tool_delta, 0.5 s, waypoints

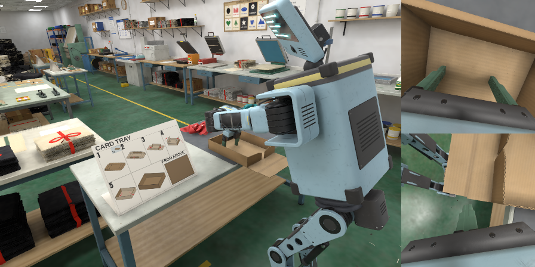R 449 630 1204, -27 93 -27, -87 -11 48, 0. L 146 656 1309, -11 98 13, 77 0 64, 100. Base. Camera 1474, -2 40 92, 100 5 0

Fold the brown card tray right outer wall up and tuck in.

R471498532488537533500 L498498516499499500499 B499500499
